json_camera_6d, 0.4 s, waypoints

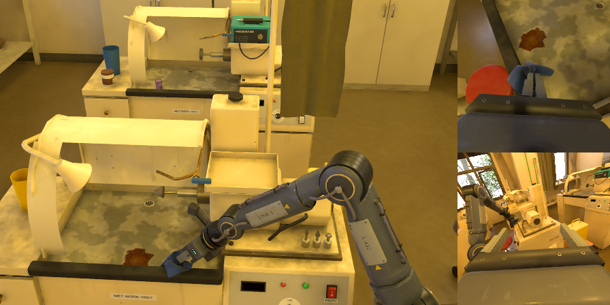R 704 68 1212, -92 -15 37, 40 -34 85, 110. L -122 280 1342, -62 51 60, 51 -32 80, 3. Camera 1767, 1 -85 -52
{"right": {"position": [0.704, 0.068, 1.212], "rotation": [0.003, -0.928, -0.372, 0.399, -0.340, 0.852], "gripper": 0.110}, "left": {"position": [-0.122, 0.280, 1.342], "rotation": [-0.598, -0.799, 0.058, 0.510, -0.323, 0.797], "gripper": 0.003}}

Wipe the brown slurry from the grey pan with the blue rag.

{"right": {"position": [0.703, 0.068, 1.213], "rotation": [0.003, -0.928, -0.372, 0.398, -0.340, 0.852], "gripper": 0.110}, "left": {"position": [-0.182, 0.293, 1.397], "rotation": [-0.619, -0.784, -0.048, 0.422, -0.383, 0.822], "gripper": 0.000}}
